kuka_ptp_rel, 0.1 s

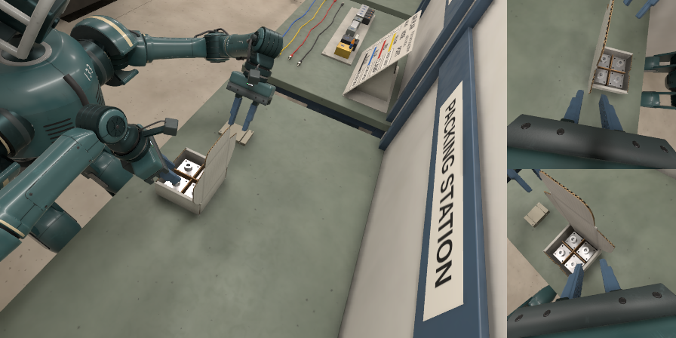R joints 110 41 -83 126 -87 72 40, 389 -40 181, 35 39 -85, 75 -66 1, 31. L joints 82 47 -52 94 -71 101 -41, 462 179 188, -4 -49 -87, -100 7 0, 30. Torso joints 255. Base. Camera 630 -414 747, -11 64 -76, 92 35 16

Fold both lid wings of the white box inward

R: PTP_REL {A1 -1.74, A2 0.15, A3 1.03, A4 -4.36, A5 3.91, A6 0.83, A7 -11.41}
